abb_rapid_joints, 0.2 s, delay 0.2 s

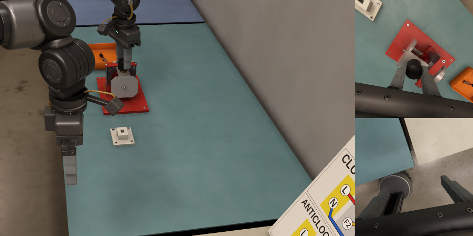R joints -28 136 36 110 -74 36 140, 452 -412 236, 0 0 -100, 0 -100 0, 110. L joints 122 15 -127 89 -63 32 11, 579 180 136, 0 0 -100, -50 87 0, 30. Torso joints 678. Camera 508 -1218 868, 15 82 -55, 99 -13 7
T_ROB_R: MoveAbsJ [-27.7,135.6,35.7,109.5,-73.6,36.2,139.9], vmax, fine, tool0;
T_ROB_R: g_MoveTo 110.0;
T_ROB_L: MoveAbsJ [122.3,15.0,-127.4,88.6,-62.7,31.6,10.6], vmax, fine, tool0;
T_ROB_L: g_MoveTo 30.0;
Set_torso [677.9];

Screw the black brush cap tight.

T_ROB_R: MoveAbsJ [-27.7,135.5,35.7,109.7,-73.6,36.1,140.0], vmax, fine, tool0;
T_ROB_L: MoveAbsJ [122.5,15.0,-127.9,89.2,-61.9,31.5,-43.4], vmax, fine, tool0;
T_ROB_L: g_MoveTo 21.0;
